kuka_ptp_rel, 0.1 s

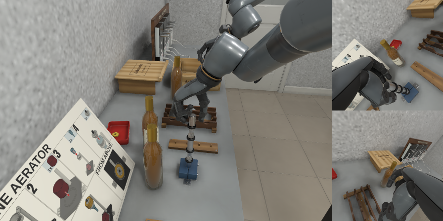R joints 80 124 -99 133 -128 58 -68, 412 -424 266, 23 12 -96, 44 -90 -1, 23, tips 17 19 108, 26 74 109, 6 44 75, -13 40 66. L joints 105 29 -109 107 66 -50 93, 501 -116 232, -17 6 -98, -92 35 18, 33, tips 17 -22 124, 26 -71 125, 6 -72 125, -13 -40 66. Torso joints 790. Camera 586 443 616, -1 -84 -54, -100 1 1

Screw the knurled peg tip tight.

R: PTP_REL {A1 0.07, A2 -0.14, A3 0.08, A4 0.09, A5 -0.01, A6 0.27, A7 0.12}
R: GRIP(23.3)
L: PTP_REL {A1 -0.19, A2 -2.04, A3 1.24, A4 -1.37, A5 2.37, A6 -6.01, A7 9.48}
L: GRIP(32.9)
